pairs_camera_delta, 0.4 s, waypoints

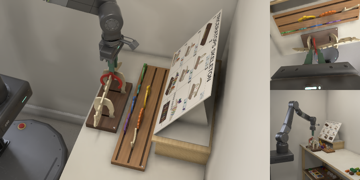R -83 -88 1217, -2 65 76, -36 71 -61, 16. Camera 1072, 0 -65 -76

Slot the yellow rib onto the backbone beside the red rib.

position x=+43 y=+16 z=+13 rotation rx=-0.4 ry=+17.2 rz=+19.8 grip=+6
